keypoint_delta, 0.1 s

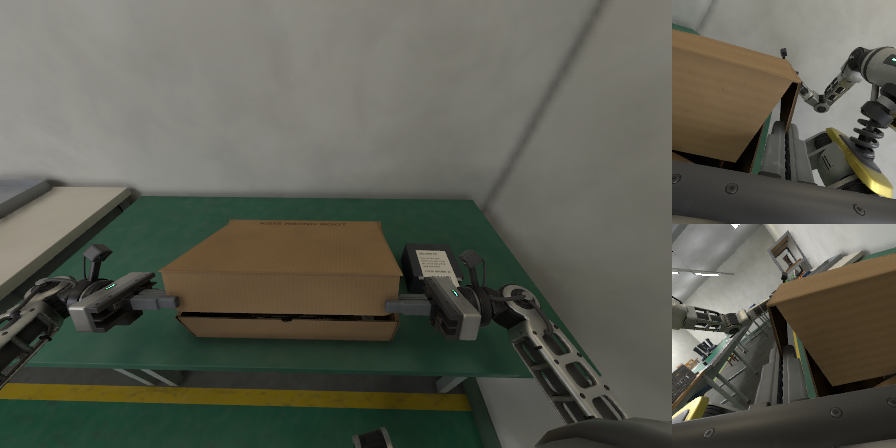R 97 367 198, -100 0 2, 2 42 91, 2. L -289 366 206, 100 0 -2, -2 -43 -90, 2. Base. Head -12 42. Camera 525, 0 67 74, 100 0 0

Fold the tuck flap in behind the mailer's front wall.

R499510506500505503500495497 L500512506500505503500495497
